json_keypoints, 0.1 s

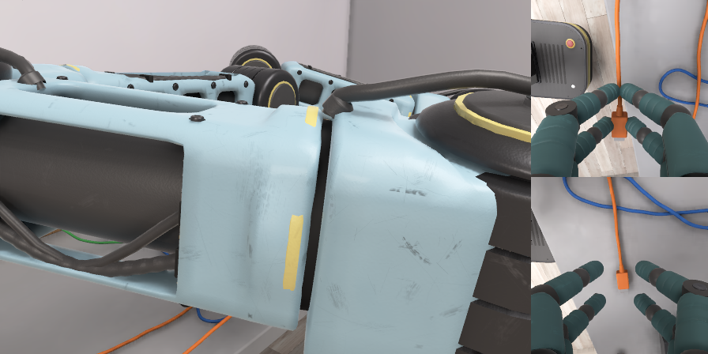R 514 44 70, 0 -1 -100, 100 8 0, 28, tips 19 -22 131, 19 22 131, -19 23 131, -19 -22 131. L 392 130 62, 0 0 -100, 100 8 0, 0, tips 19 8 132, 19 -7 132, -19 -13 131, -19 13 131. Base. Camera -13 416 369, 76 -56 -32, -59 -81 0
{"right": {"points": [513.8, 44.3, 190.2, 490.0, 41.7, 70.2, 538.3, 45.4, 70.3], "thumb": [18.8, -22.2, 131.0], "index": [18.6, 22.5, 131.0], "middle": [-18.6, 22.5, 130.9], "ring": [-18.6, -22.1, 131.4]}, "left": {"points": [392.0, 129.8, 181.6, 402.0, 130.3, 61.6, 382.1, 128.7, 61.6], "thumb": [18.7, 7.5, 132.1], "index": [18.6, -7.2, 132.1], "middle": [-18.6, -12.7, 130.6], "ring": [-18.6, 13.2, 130.8]}, "base": [0.0, 0.0, 0.000]}

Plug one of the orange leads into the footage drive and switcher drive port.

{"right": {"points": [516.0, 42.8, 171.6, 491.7, 39.2, 51.7, 539.3, 45.8, 51.5], "index": [18.6, 22.5, 130.9], "middle": [-18.6, 22.6, 130.9], "ring": [-18.6, -22.2, 131.4]}, "left": {"points": [392.1, 129.5, 181.5, 402.0, 130.2, 61.5, 382.1, 128.6, 61.5], "thumb": [18.8, -28.9, 103.8], "index": [18.6, 40.0, 85.6], "middle": [-18.6, 31.8, 91.9], "ring": [-18.6, -32.5, 92.0]}, "base": [0.2, -0.2, 0.000]}
